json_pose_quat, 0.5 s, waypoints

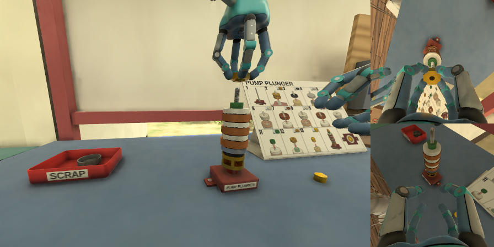R 397 -194 162, 27 70 -65, 50 -68 -53, 43, tips 0 -28 124, 28 0 123, 0 28 123, -28 0 123. L 448 -55 233, 1 1 -100, -4 100 1, 27, tips 0 18 122, 18 0 122, 0 -23 122, -22 0 122. Base. Head 8 10. Camera 170 13 179, 98 14 -17, 14 -99 0
{"right": {"position": [0.397, -0.194, 0.162], "rotation": [0.346, -0.888, -0.194, -0.230], "gripper": 0.043, "thumb": [0.000, -0.028, 0.124], "index": [0.028, 0.000, 0.123], "middle": [0.000, 0.028, 0.123], "ring": [-0.028, 0.000, 0.123]}, "left": {"position": [0.448, -0.055, 0.233], "rotation": [0.004, -0.020, 1.000, 0.004], "gripper": 0.027, "thumb": [0.000, 0.018, 0.122], "index": [0.018, 0.000, 0.122], "middle": [0.000, -0.023, 0.122], "ring": [-0.022, 0.000, 0.122]}, "base": [0.000, 0.000, 0.000], "head": [0.140, 0.167]}

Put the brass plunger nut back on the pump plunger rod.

{"right": {"gripper": 0.044, "index": [0.029, 0.000, 0.123], "middle": [0.000, 0.029, 0.123], "ring": [-0.029, 0.000, 0.123]}, "left": {"position": [0.447, -0.052, 0.219], "rotation": [0.003, -0.019, 1.000, 0.004], "gripper": 0.012, "thumb": [0.000, -0.001, 0.112], "index": [-0.010, 0.003, 0.104], "middle": [0.003, 0.007, 0.104], "ring": [0.007, 0.002, 0.103]}}
